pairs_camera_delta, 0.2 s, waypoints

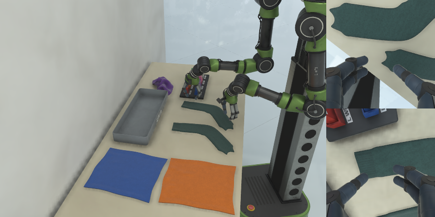R 181 -80 1922, 5 83 55, 91 19 -36, 44, tips 0 -31 146, 12 30 147, -12 30 147. L 353 34 1656, 4 84 55, -41 -49 77, 45, tips 0 31 145, 12 -30 147, -12 -30 147. Base. Camera 1080, -4 -83 -55

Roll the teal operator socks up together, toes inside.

R: position x=-7 y=+13 z=+15 rotation rx=-0.2 ry=-0.9 rz=+0.0 grip=-1 thumb thumb_x=+0 thumb_y=-1 thumb_z=+0 index index_x=+0 index_y=+0 index_z=-1 middle middle_x=+0 middle_y=+0 middle_z=+0 | L: position x=+5 y=+3 z=+52 rotation rx=+0.9 ry=+8.7 rz=+5.9 grip=-1 thumb thumb_x=+0 thumb_y=+0 thumb_z=+0 index index_x=+0 index_y=+0 index_z=+0 middle middle_x=+0 middle_y=+0 middle_z=+0 | base forward=+0 left=+0 turn_left=+0.0
